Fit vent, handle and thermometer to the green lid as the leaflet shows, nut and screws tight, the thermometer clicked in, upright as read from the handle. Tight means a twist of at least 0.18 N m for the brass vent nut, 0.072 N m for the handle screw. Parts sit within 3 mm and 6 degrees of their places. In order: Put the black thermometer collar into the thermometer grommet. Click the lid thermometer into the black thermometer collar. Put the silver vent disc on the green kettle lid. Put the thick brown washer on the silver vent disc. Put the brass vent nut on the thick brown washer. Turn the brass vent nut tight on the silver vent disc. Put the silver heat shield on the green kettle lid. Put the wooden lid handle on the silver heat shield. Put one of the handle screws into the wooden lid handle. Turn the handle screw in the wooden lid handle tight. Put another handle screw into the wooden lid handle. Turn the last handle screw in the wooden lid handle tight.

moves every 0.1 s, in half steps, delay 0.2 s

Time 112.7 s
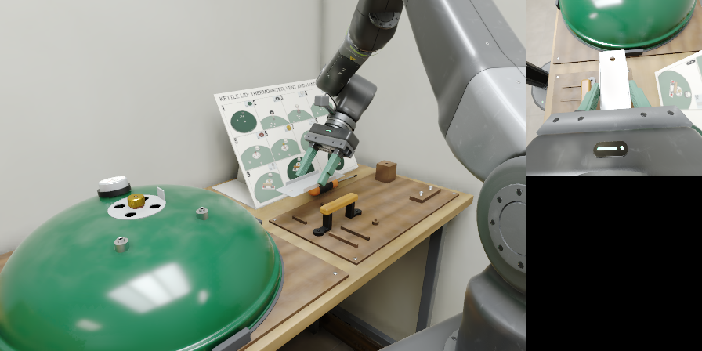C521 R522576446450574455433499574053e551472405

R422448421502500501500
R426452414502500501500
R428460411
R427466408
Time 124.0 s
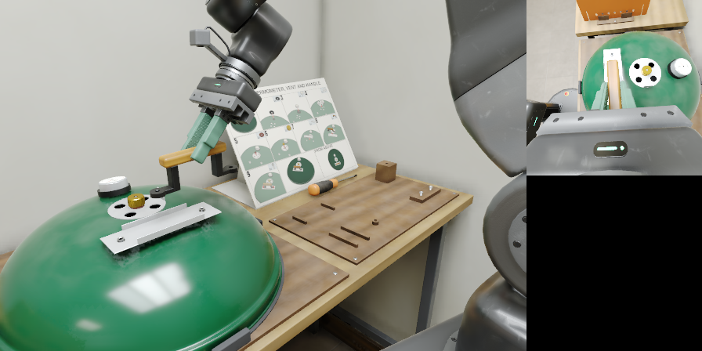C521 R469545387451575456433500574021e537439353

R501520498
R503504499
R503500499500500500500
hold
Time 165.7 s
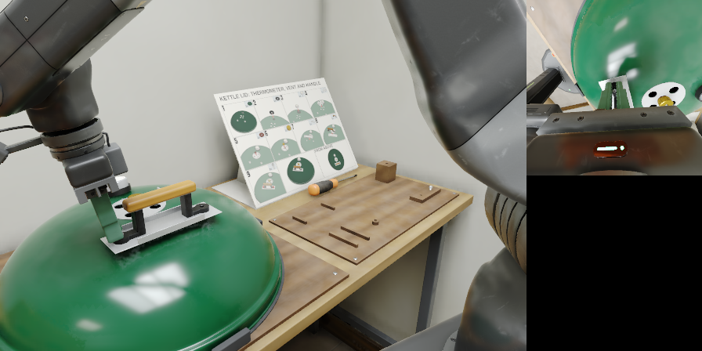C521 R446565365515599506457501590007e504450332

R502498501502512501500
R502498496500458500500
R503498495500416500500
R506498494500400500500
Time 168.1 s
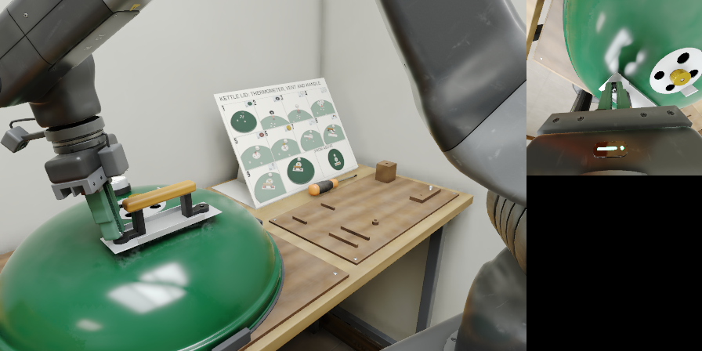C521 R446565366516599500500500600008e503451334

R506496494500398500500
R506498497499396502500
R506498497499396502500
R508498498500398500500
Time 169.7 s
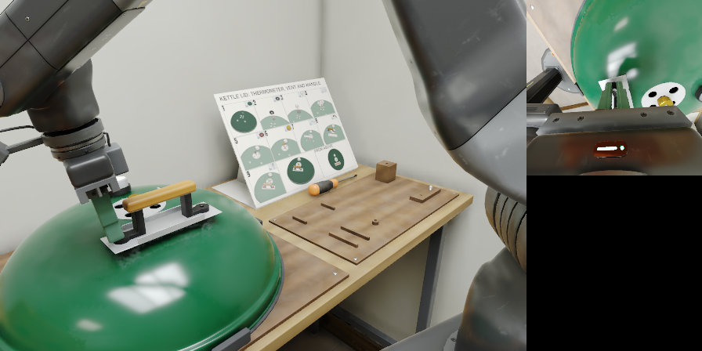C521 R446565366515599506457501590008e504450332

R500498500502514501500
R501498498501460503500
R503498495499418502500
R506498494500400500500
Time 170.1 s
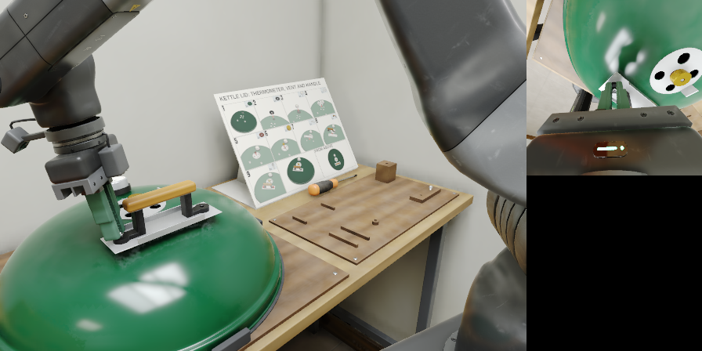C521 R446565366516599500500500600011e503451334

R506498494500398500500
R505500496500398500500
R506498497500398500500
R508498498500398500500
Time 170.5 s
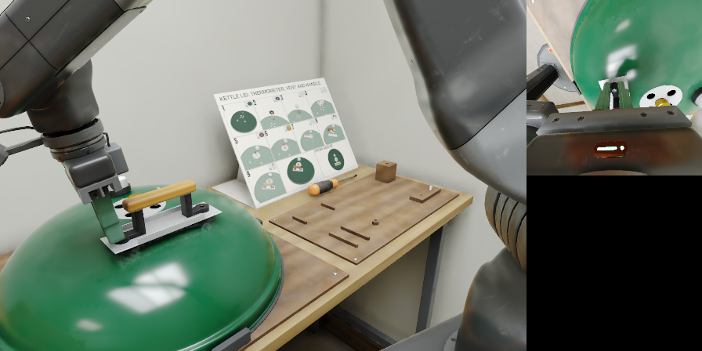C521 R446565365512599510435500576014e505449331

R508500498500404500486
R505498498500440500500
R503498499500488500500
R499498502500542500500
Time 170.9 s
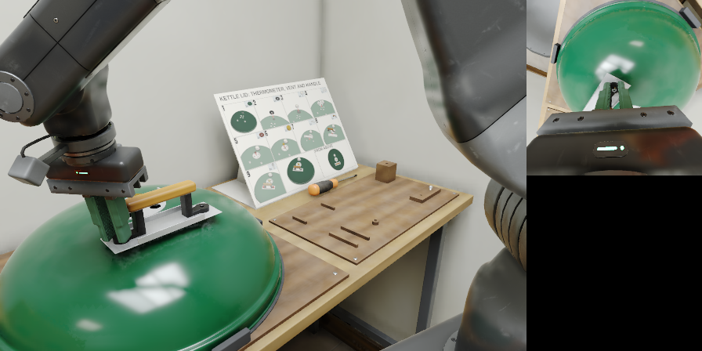C521 R448565365502599516400500510014e510446329

R496500503499584502500
R496500503499600502500
R495500504500604500500
R497500505502604501500
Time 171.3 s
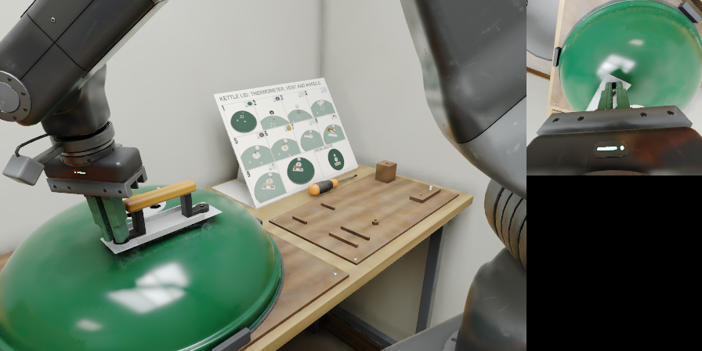C521 R447565365505599515406500533008e508446329

R497500505502604501500
R499500506502604501500
R499500506502596501510
R501500503502558501506
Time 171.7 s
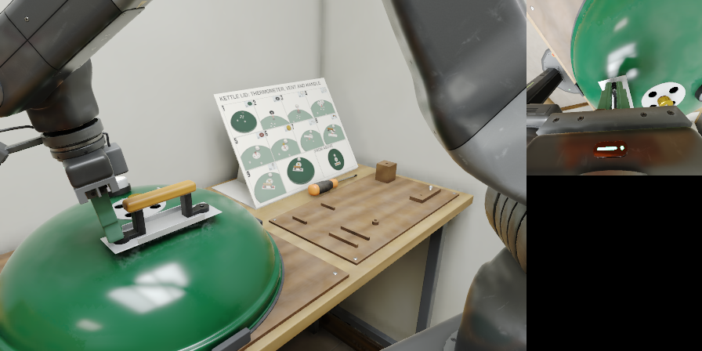C521 R446565365515599506457501590008e504450332

hold
hold
R503498499500500500500
hold
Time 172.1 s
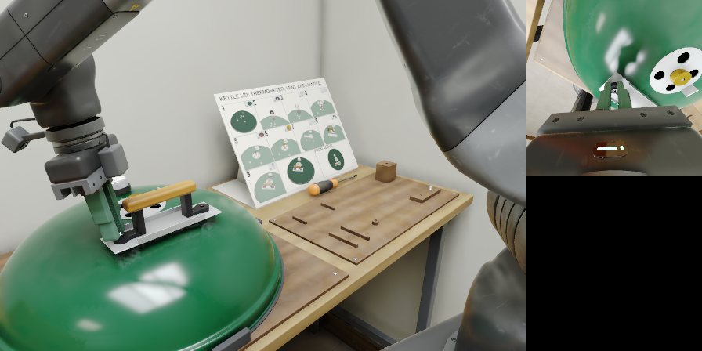C521 R446565366516599500502500600018e503451334

hold
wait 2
R504498497500456500500
R503498495499412502500
R504498493499400502500
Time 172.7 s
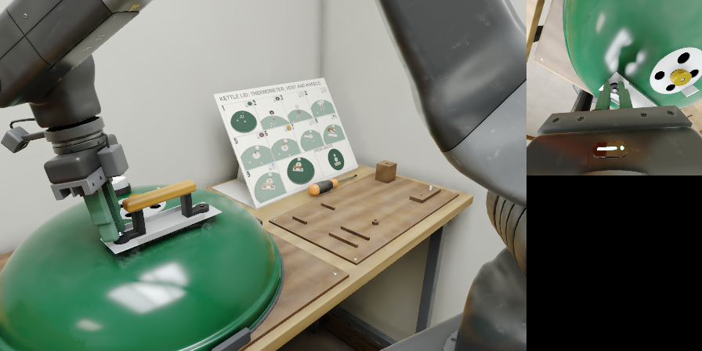C521 R446565366516599500502500600014e503451334

R506498494500398500500
R506500497500398500500
R506498497500398500500
R508498498500398500500
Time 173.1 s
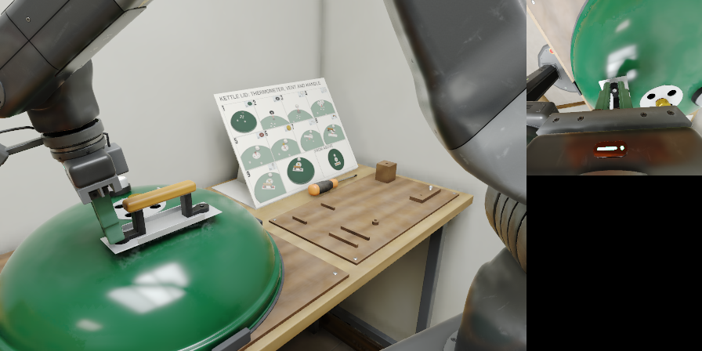C521 R446565365512599510435500576014e505449331

R508500498500404500486
R505498498500440500500
R503498499500486500500
R499498502500542500500
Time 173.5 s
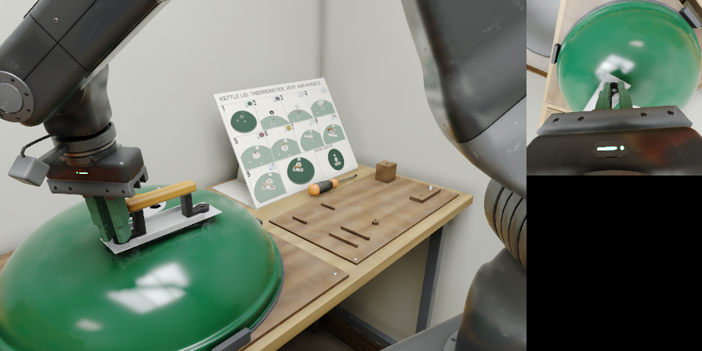C521 R448565365502599516401500510014e510446329

R496500503500584500500
R495500504500600500500
R495500504501604503500
R497500505502604501500
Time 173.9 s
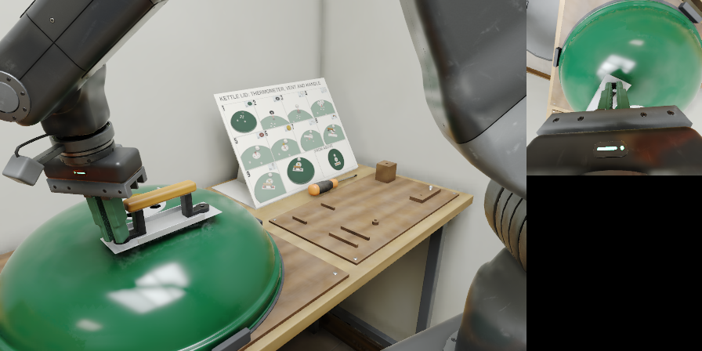C521 R447565364506599515406501533008e508447329

R499500506502604501500
R499500506502604501500
R501500507502596501510
R503500504502560501506
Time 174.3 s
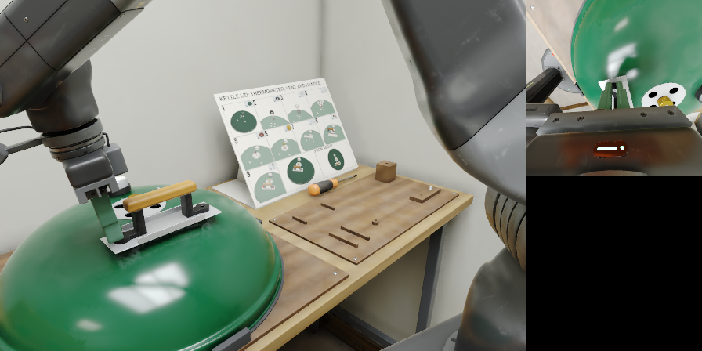C521 R446565365515599506457501590008e504450332

R502500501502514501500
R502500496500460500500
R503500495500418500500
R506498494500400500500
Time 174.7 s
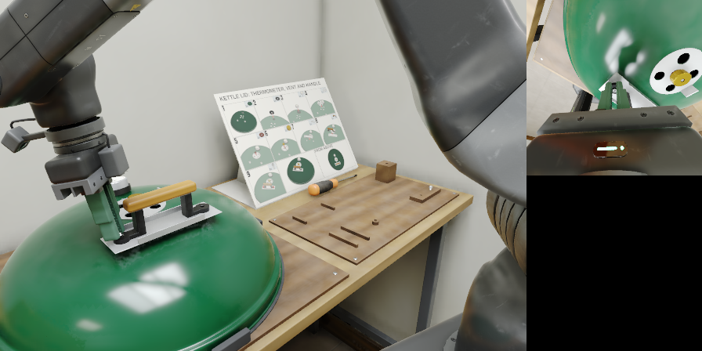C521 R446565366516599500500500600014e503451334

R507498495500396500500
R507498495499396502500
R507498495499398502500
R508500498500398500500
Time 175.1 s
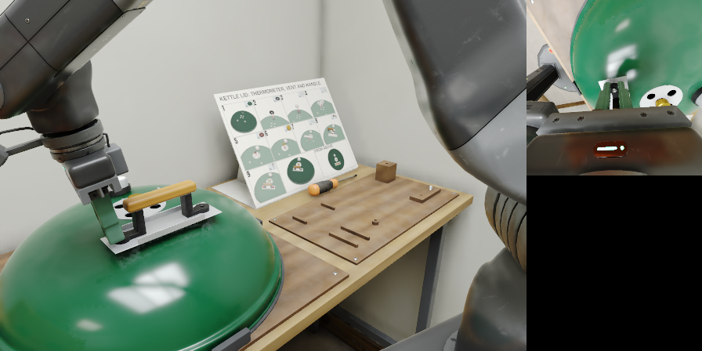C521 R446565365512599510435500576014e505449331

R507500499500404500486
R505498498500442500500
R502498501500488500500
R499500502500540500500
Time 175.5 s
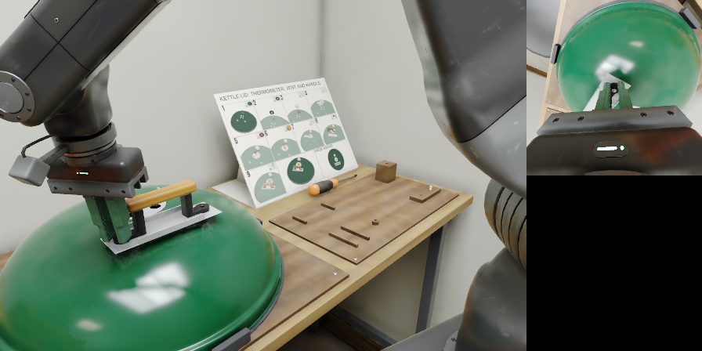C521 R448565364501599515400500510014e510446329

R496500503500582500500
R495500504500602500500
R495500504502604501500
R497500505502604501500
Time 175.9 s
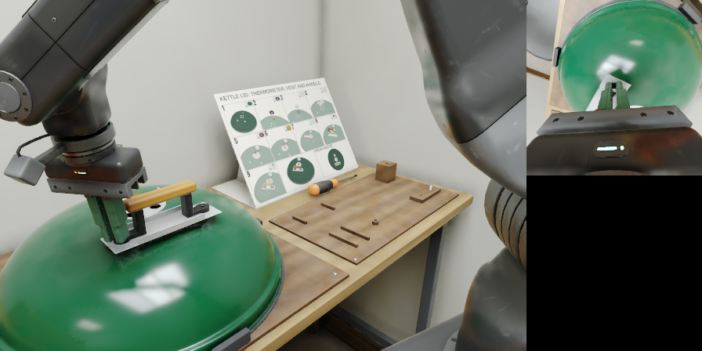C521 R447565364506599514405501533008e508447329

R497500505502604501500
R499500506502604501500
R501500507502598501510
R501500503502560501507
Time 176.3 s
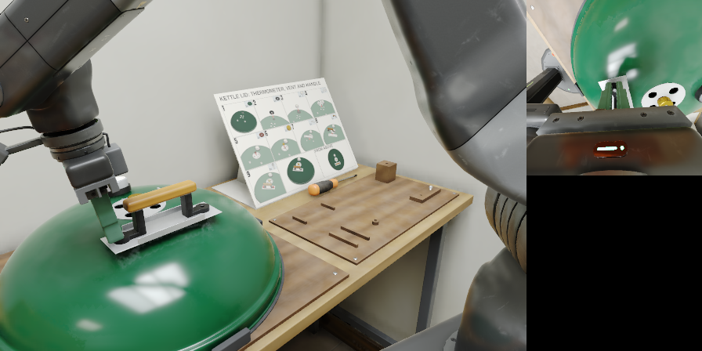C521 R446565365515599506457501590008e504450332

R502500501500522500500
R502498501500504500500
hold
R503498499
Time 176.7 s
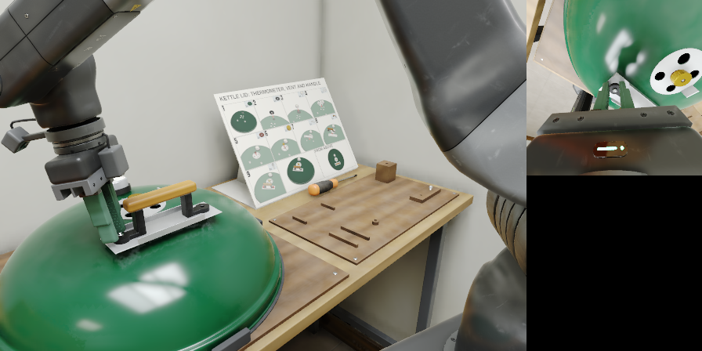C521 R446565366516599499502500600017e503451334

hold
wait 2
R504500497500460500500
R503500495500420500500
R504500493500406500500
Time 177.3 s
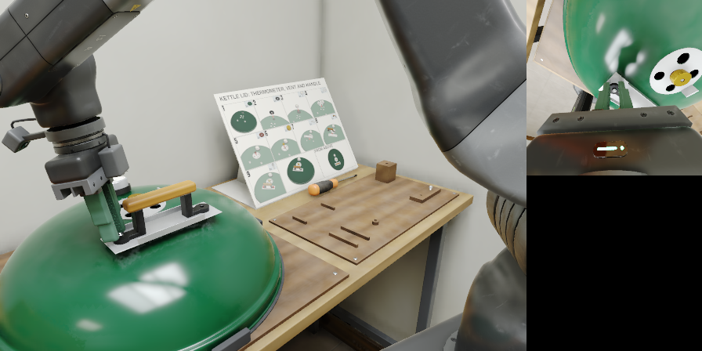C521 R446565366516599499502500600015e503451334

R506500494500404500500
R507500495500404500500
R509500496500412500486
R505500498500446500500
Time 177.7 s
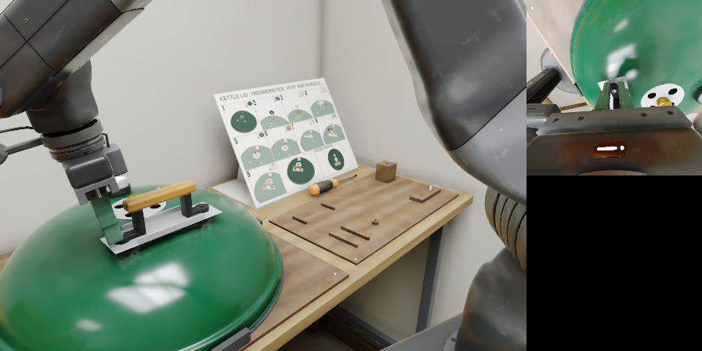C521 R446565365513599509440500580014e504449331

R504500500500480500500
hold
hold
hold
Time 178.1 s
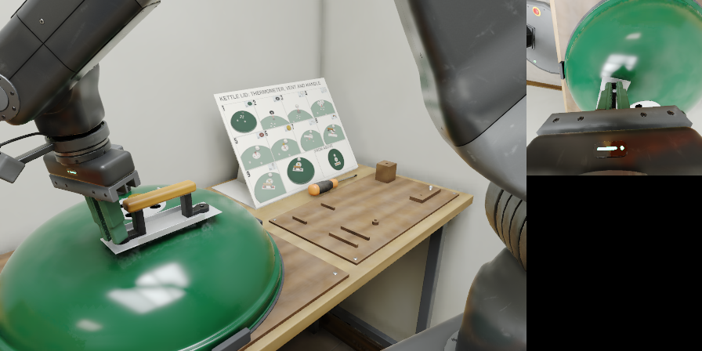C521 R447565365508599514412500547008e507447329

R501500503500508500500
R498500504500542500500
R497500505500578500500
R497500505502594501500
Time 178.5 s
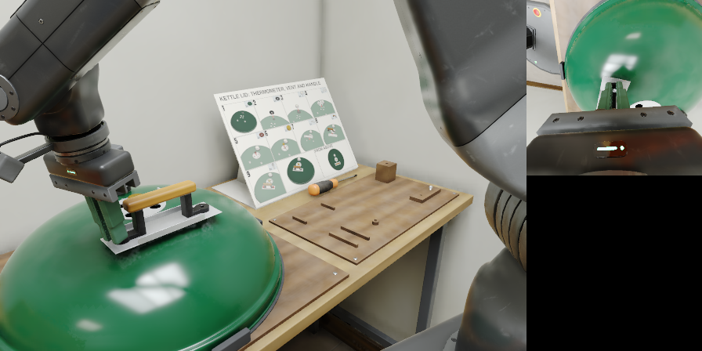C521 R447565365509599513415500552008e507447329

R499500506501598503500
R499500506501598503500
R499500506502592501500
R500500504503558499500
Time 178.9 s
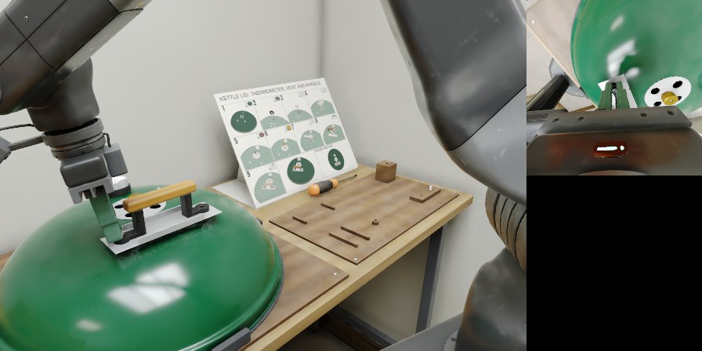C521 R446565366515599504468501595008e504450332

hold
R502500501
hold
R503500499500502500510
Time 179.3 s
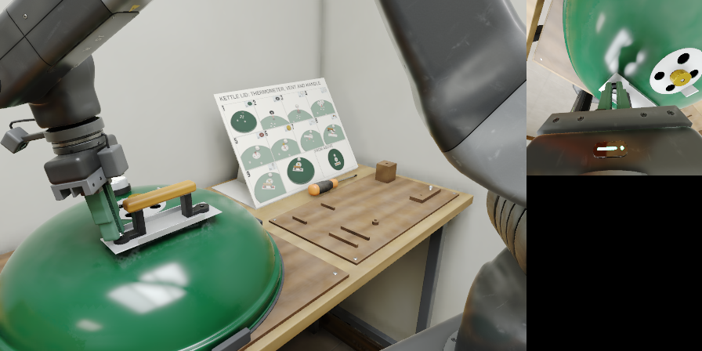C521 R446565366516599500501500600007e503451334

R503500499500502500507
hold
hold
hold
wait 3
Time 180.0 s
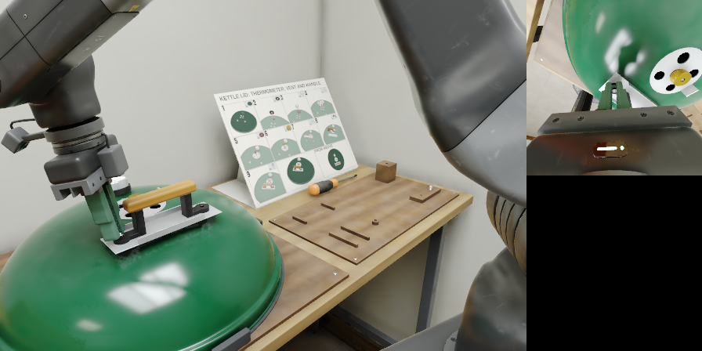C521 R446565366516599500502500600007e503451334

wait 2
R504500497499458502500
R503500495499418502500
R506500494500406500500
R506500494500404500500
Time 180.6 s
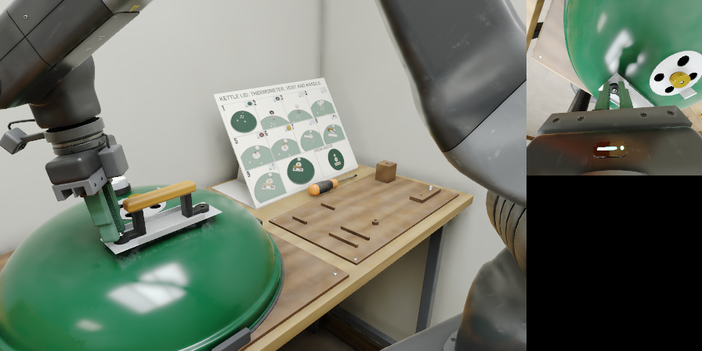C521 R446565366516599501490500599014e503451334

R506500497500404500500
R506500497500412500486
R505500498500446500500
R504500500500482500500
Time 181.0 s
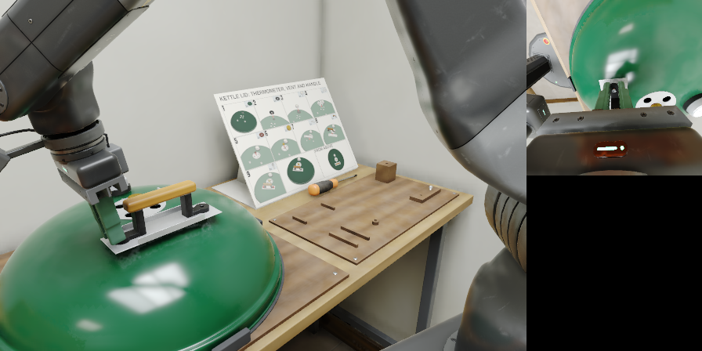C521 R446565365511599512426500567014e505448330

hold
hold
hold
hold
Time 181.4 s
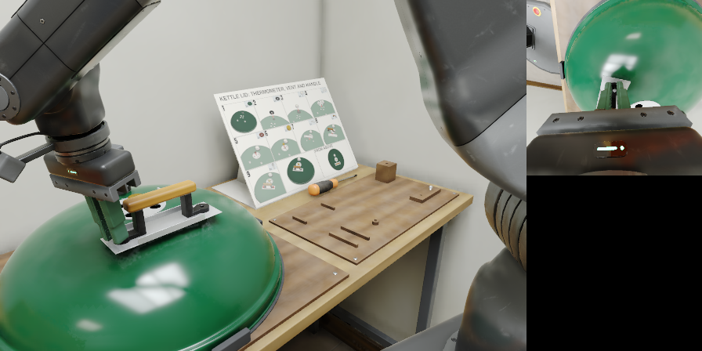C521 R447565365508599514412500547008e507447330

hold
R502500501500506500500
R499500502500540500500
R498500504500578500500
R497502505502594501500
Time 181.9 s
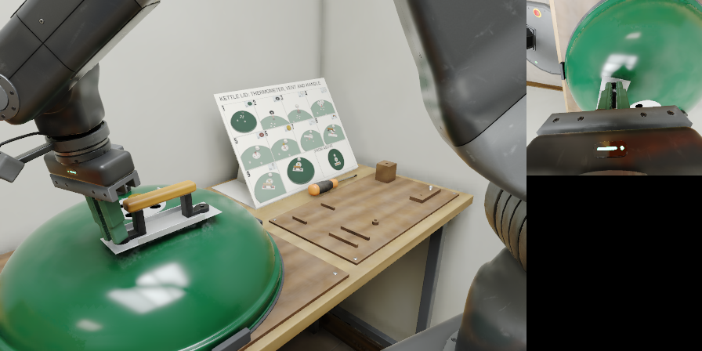C521 R447565365509599513415500552008e507447330

R497502505501596503500
R499500506501598503500
R501500507502590501500
R503500504502556501500
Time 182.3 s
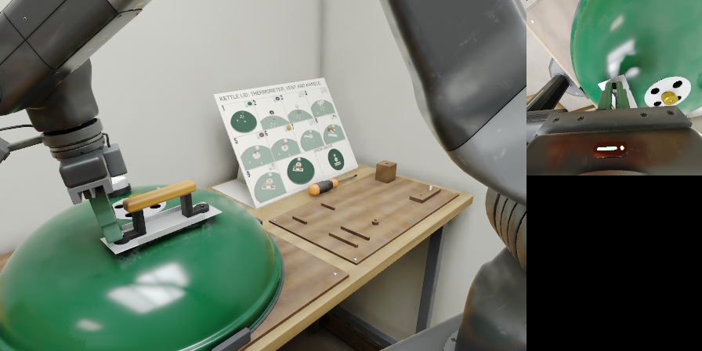C521 R446565366515599504468501595008e504450332

hold
R502500501500504500500
hold
hold
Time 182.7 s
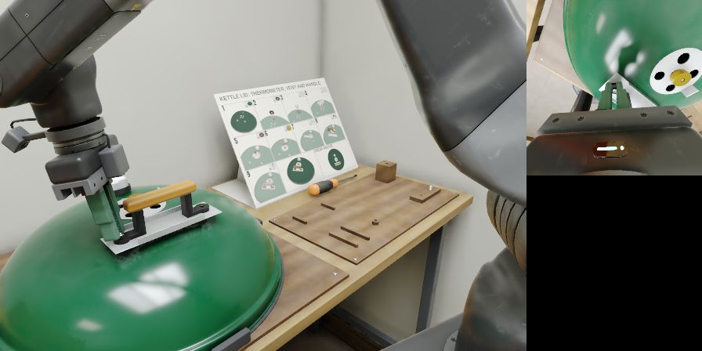C521 R446565366515599500501500600008e503451334

R502500501500502500510
R502500501500500500507
hold
hold
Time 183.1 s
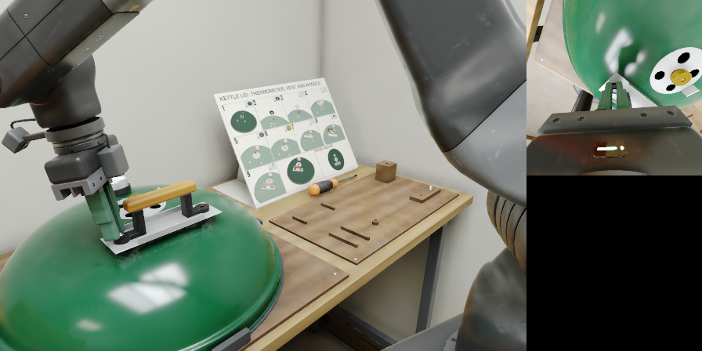C521 R446565366516599499502500600008e503451334

hold
hold
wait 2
R502500496500458500500
R503500495499414502500
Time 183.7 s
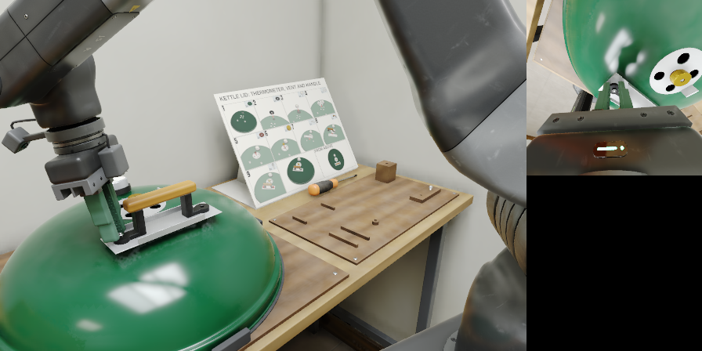C521 R446565366516599499502500600015e503451335

R506500494500400500500
R508500493500404500486
R505500496500440500500
hold
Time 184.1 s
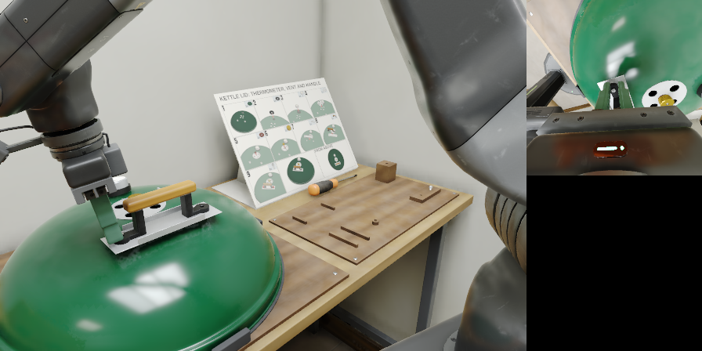C521 R446565365513599509445500583014e504450332

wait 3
R502500501
hold
R502500501501504503500
R501500503501522503500
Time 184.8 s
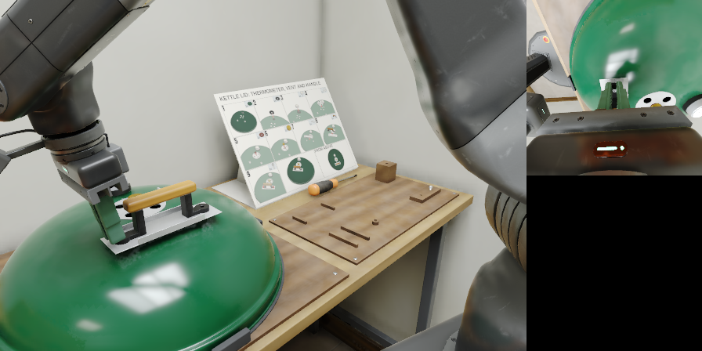C521 R447565365512599511431501573008e505449331

R501500503500542500500
R500500504500550500500
R500500504500552500500
R500500504500552500500
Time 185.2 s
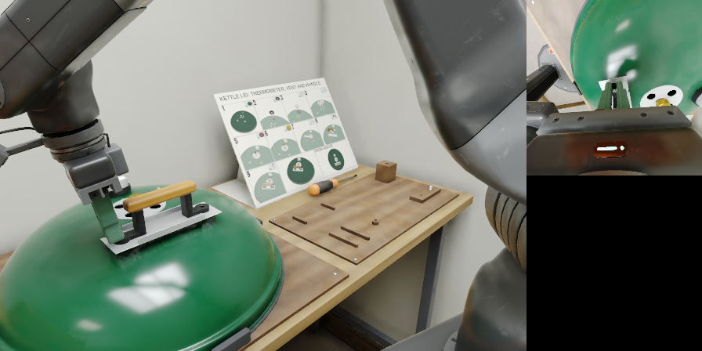C521 R446565365514599508448500585008e504449331

R501500503502552501500
R501500503502552501500
R503500504500548500510
R501500503500530500506
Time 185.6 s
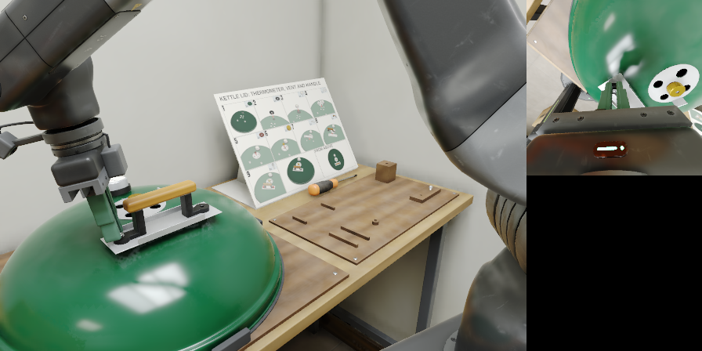C521 R446565366515599502484500599008e503450333

R502500501
hold
hold
hold
